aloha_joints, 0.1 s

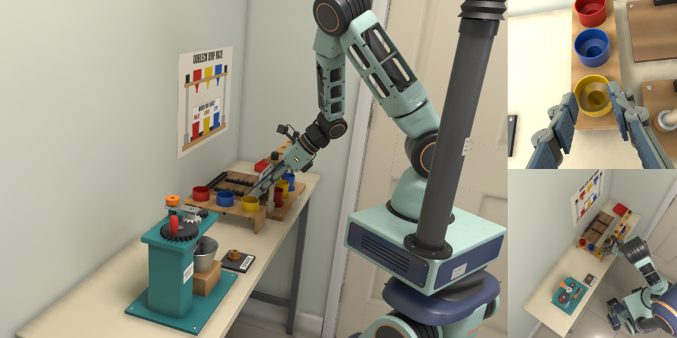R joints -45 37 -51 139 -67 -55 -142, 468 118 121, 46 45 -77, 70 -71 0, 38. Torso joints 366. Camera -479 879 621, 74 -57 -34, -59 -81 7
[-0.778, 0.644, -0.887, 2.433, -1.169, -0.959, -2.482, 0.28, 0.366]

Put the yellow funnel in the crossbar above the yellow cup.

[-0.767, 0.703, -0.845, 2.402, -1.121, -0.968, -2.484, 0.48, 0.366]
